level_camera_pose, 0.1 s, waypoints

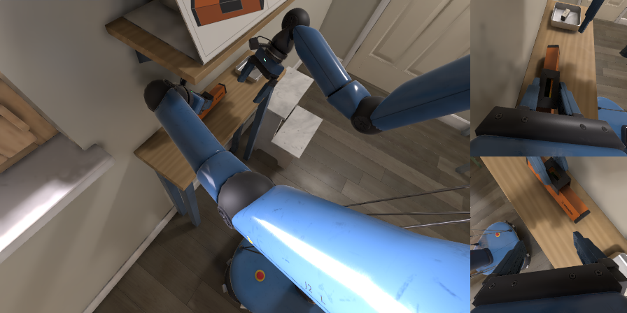R 102 518 540, -44 87 -25, -50 -1 87, 94. L -54 539 492, 35 70 62, 84 5 -54, 36. Base. Camera 1394, 9 88 47, 99 -10 0
R526629385456587475450499587094 L487635373535570562584505446036 B500500500

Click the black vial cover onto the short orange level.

R525630386456586475450500587094 L488642372538572558584500446027
